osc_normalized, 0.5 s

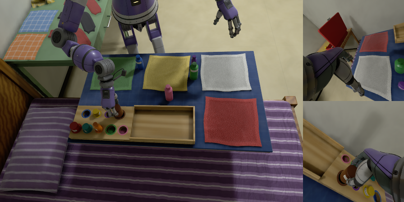R 532 -254 94, -1 -1 -100, 94 -34 -1, 39, tips 16 15 124, 24 69 126, 7 68 126, -10 44 56. L 363 359 242, 0 0 -100, -94 -34 0, 96, tips 15 12 123, 21 -106 124, 4 -106 125, -13 -107 122. Base. Camera 1094 -92 992, -52 2 -85, 25 96 -13

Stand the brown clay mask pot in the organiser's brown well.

[0.000, 0.002, -0.038, 0.000, 0.000, 0.000, 0.50, 0.000, 0.000, 0.000, 0.000, 0.000, 0.000, 0.000, 0.000, 0.000, 0.000, 0.000, 0.000, 0.000, 0.000, 0.000, 0.000, 0.000, 0.000, -1.00, 0.000, 0.000, 0.000, 0.000, 0.000, 0.000, 0.000, 0.000, 0.000, 0.000, 0.000, 0.000, 0.000, 0.000, 0.000]
